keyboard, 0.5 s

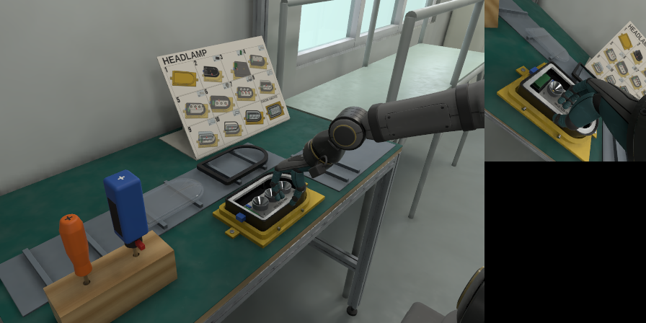R 97 454 614, -6 99 -9, -73 2 69, 20, tips 13 22 104, 20 55 105, 6 55 105. Base. Camera 507, 0 51 86, 100 -1 0

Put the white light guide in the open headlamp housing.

> r24 thumb 0 1 0
